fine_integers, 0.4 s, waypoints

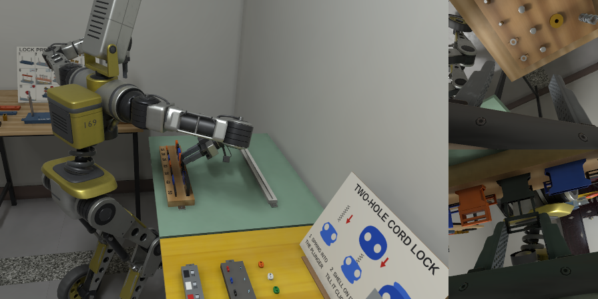R 240 -209 88, -71 50 -50, -58 -82 1, 41. L 381 410 224, 0 0 -100, 98 17 0, 70. Base. Camera -660 -1143 790, 69 57 -45, 66 -74 7
24006,-20853,8828,-23746,7602,13651,4053,38071,40957,22352,20186,24072,-43,6966,0,0,0

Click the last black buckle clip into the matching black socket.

24029,-20852,8557,-23710,7576,13717,3064,38067,40958,22347,20188,24072,-44,6966,-1,0,3
